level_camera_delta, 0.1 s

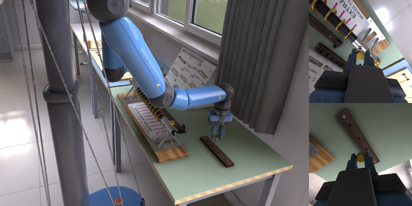R 313 686 1004, 1 100 0, 100 -1 -1, 24. L -76 603 1465, 0 100 0, -86 0 51, 24. Base. Camera 781, 2 46 89, 100 -4 0

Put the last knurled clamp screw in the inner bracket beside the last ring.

R474468520499458500494 L500500500500500500492 B500500500
